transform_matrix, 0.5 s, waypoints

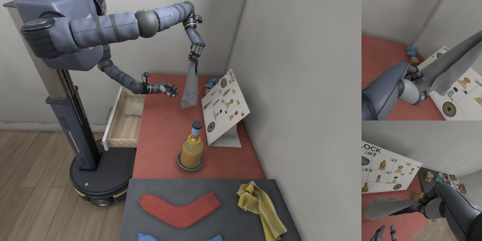R 588 59 1152, -17 -18 -97, 73 -68 0, 0, tips 15 43 124, 22 51 126, 4 47 126, -13 47 121, -27 49 109. L 506 65 924, 89 -34 -29, -36 -93 0, 23, tips 15 -28 124, 21 -66 126, 4 -66 126, -13 -67 121, -27 -68 109. Base. Camera 492 -847 1572, 5 73 -69, 100 1 8
right matrix: 0.663 0.730 -0.168 0.588 0.708 -0.684 -0.177 0.059 -0.244 -0.002 -0.970 1.152; gripper: 0.000; thumb: 0.015 0.043 0.124; index: 0.022 0.051 0.126; middle: 0.004 0.047 0.126; ring: -0.013 0.047 0.121; little: -0.027 0.049 0.109
left matrix: 0.274 -0.358 0.893 0.506 -0.105 -0.934 -0.342 0.065 0.956 -0.001 -0.293 0.924; gripper: 0.023; thumb: 0.015 -0.028 0.124; index: 0.021 -0.066 0.126; middle: 0.004 -0.066 0.126; ring: -0.013 -0.067 0.121; little: -0.027 -0.068 0.109
base: 0.000 0.000 0.000

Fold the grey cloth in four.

right matrix: 0.663 0.730 -0.168 0.587 0.708 -0.684 -0.177 0.059 -0.244 -0.002 -0.970 1.153; thumb: 0.016 0.058 0.119; index: 0.020 0.039 0.122; middle: 0.005 0.044 0.124
left ring: -0.013 -0.066 0.122
